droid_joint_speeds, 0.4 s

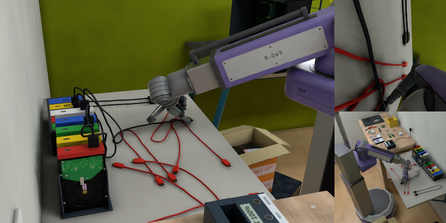R joints 46 65 54 -52 -84 57, 237 -417 16, -67 19 -72, -24 -97 -4, 11, tips 15 26 122, 15 69 123, 6 36 87, -8 32 79, -18 33 71. Torso joints 705. Base. Camera 971 518 604, -52 -74 -43, -82 57 2

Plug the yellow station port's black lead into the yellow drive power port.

[0.00, -0.02, 0.005, 0.00, 0.01, 0.02, 0.88, 0.000, 0.000, 0.000, 0.000, 0.000, 0.000, 0.000, 0.000, 0.000, 0.000, 0.000, 0.000, 0.000, 0.000, 0.000, 0.000, 0.000, 0.000, 0.000]
